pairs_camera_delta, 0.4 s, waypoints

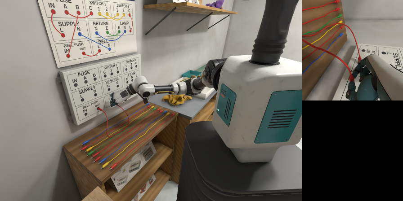R -229 23 942, -60 37 71, -61 37 -70, 2, tips 18 34 106, 19 57 108, 7 45 63, -10 42 56, -22 42 51. Base. Camera 1404, 0 -88 -47

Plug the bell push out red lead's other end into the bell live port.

position x=-5 y=+1 z=+3 rotation rx=+0.0 ry=+0.0 rz=+0.1 grip=-2 thumb thumb_x=+0 thumb_y=+3 thumb_z=-2 index index_x=+1 index_y=-3 index_z=-1 middle middle_x=+0 middle_y=+0 middle_z=+1 ring ring_x=+0 ring_y=+1 ring_z=+1 little little_x=+1 little_y=-1 little_z=+0 | base forward=+0 left=+0 turn_left=+0.0
